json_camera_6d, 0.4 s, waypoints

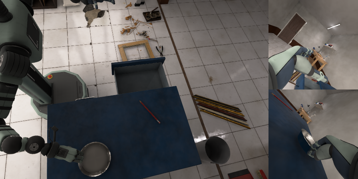R -253 306 743, 32 49 81, 91 10 -41, 0, tips 12 35 104, 18 44 106, 3 46 105, -10 53 102. L -154 -450 823, 57 74 -37, -82 54 -19, 81, tips 13 10 103, 18 -89 104, 3 -89 105, -11 -90 102. Camera 1727, 10 -39 -91
{"right": {"position": [-0.253, 0.306, 0.743], "rotation": [0.281, -0.868, 0.409, 0.906, 0.099, -0.411], "gripper": 0.000, "thumb": [0.012, 0.035, 0.104], "index": [0.018, 0.044, 0.106], "middle": [0.003, 0.046, 0.105], "ring": [-0.010, 0.053, 0.102]}, "left": {"position": [-0.154, -0.450, 0.823], "rotation": [-0.062, -0.411, -0.910, -0.823, 0.537, -0.187], "gripper": 0.081, "thumb": [0.013, 0.010, 0.103], "index": [0.018, -0.089, 0.104], "middle": [0.003, -0.089, 0.105], "ring": [-0.011, -0.090, 0.102]}}

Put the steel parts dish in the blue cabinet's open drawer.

{"right": {"position": [-0.248, 0.285, 0.697], "rotation": [0.273, -0.867, 0.416, 0.909, 0.090, -0.408], "gripper": 0.000, "thumb": [0.018, 0.068, 0.082], "index": [0.015, 0.021, 0.094], "middle": [0.004, 0.035, 0.099], "ring": [-0.010, 0.049, 0.100]}, "left": {"position": [-0.154, -0.452, 0.823], "rotation": [-0.063, -0.412, -0.909, -0.822, 0.538, -0.187], "gripper": 0.081, "thumb": [0.013, 0.010, 0.103], "index": [0.018, -0.089, 0.104], "middle": [0.003, -0.089, 0.105], "ring": [-0.011, -0.090, 0.102]}}
